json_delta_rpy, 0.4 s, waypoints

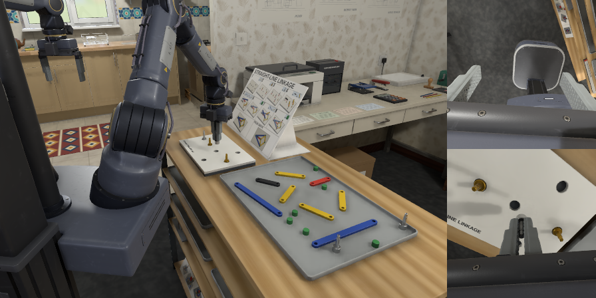R 500 -300 89, -1 -1 -100, -34 -94 1, 7. L 402 192 326, 0 0 -100, 0 -100 0, 110. Base. Camera -544 -484 536, 89 14 -42, 14 -99 -2

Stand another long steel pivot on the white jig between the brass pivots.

{"right": {"position": {"x": 13.0, "y": 7.9, "z": -24.0}, "rotation": {"roll": 0.6, "pitch": -0.5, "yaw": 0.4}, "grip": 0.00}, "left": {"position": {"x": 0.0, "y": -0.6, "z": 0.2}}, "base": {"forward": -0.1, "left": -0.3, "turn_left": 0.0}}
